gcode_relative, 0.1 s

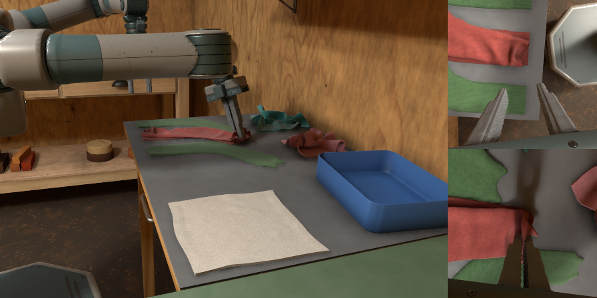R 694 -201 832, 16 -34 -93, 40 -84 37, 4. L 472 54 939, -1 -9 -100, -100 0 1, 48. Base. Camera 76 -1135 1203, 48 80 -35, 86 -51 3

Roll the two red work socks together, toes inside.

T1 G91 G1 X-1.3 Y2.4 Z0.3 A-2.9 B-1.4 C0.0 S1.9
